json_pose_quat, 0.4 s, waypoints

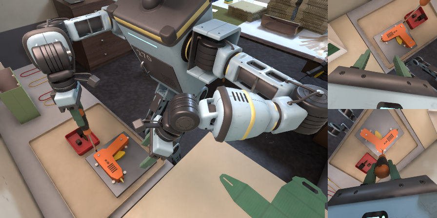R 502 83 252, 2 14 -99, 52 84 13, 32. L 425 304 206, 36 -35 -87, -70 -72 -1, 66. Base. Camera 606 555 712, -50 -49 -71, -70 71 1
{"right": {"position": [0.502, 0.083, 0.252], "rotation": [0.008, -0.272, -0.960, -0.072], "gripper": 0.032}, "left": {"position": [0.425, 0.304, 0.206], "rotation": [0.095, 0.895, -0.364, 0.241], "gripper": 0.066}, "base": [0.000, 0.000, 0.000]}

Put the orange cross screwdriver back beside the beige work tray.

{"right": {"position": [0.501, 0.040, 0.243], "rotation": [-0.031, 0.069, -0.973, -0.219], "gripper": 0.001}, "left": {"position": [0.445, 0.221, 0.222], "rotation": [0.130, 0.846, -0.465, 0.227], "gripper": 0.056}, "base": [0.000, 0.000, -0.001]}
